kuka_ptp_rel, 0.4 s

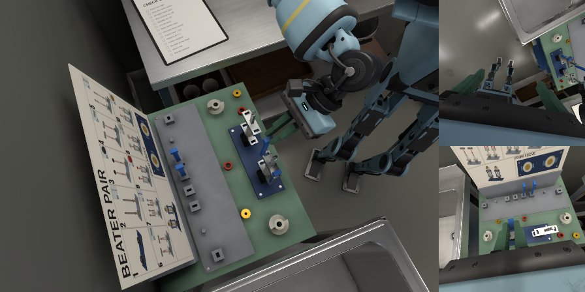R joints 97 87 -92 139 46 -92 99, 371 -453 1059, 45 -46 -77, -72 -70 -1, 11. L joints 118 0 -71 85 -74 110 -90, 360 -61 1255, 0 0 -100, 0 -100 0, 110. Torso joints 502. Base. Camera 623 -480 1629, -31 -13 -94, -34 94 -1

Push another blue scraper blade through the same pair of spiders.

R: PTP_REL {A1 -0.39, A2 -0.44, A3 0.01, A4 1.64, A5 -0.22, A6 -1.29, A7 1.66}
R: GRIP(0.0)
L: PTP_REL {A1 0.00, A2 0.03, A3 0.01, A4 0.07, A5 0.02, A6 0.00, A7 0.04}
